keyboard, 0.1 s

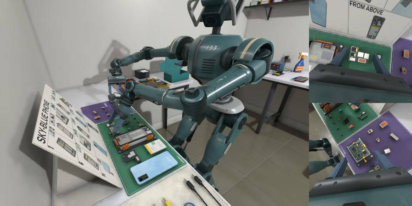R -241 370 868, 8 82 -57, -99 -1 -15, 83. L -211 414 593, -50 81 -30, -51 0 86, 75. Base. Camera 454, -1 45 89, 100 2 0

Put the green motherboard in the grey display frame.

-
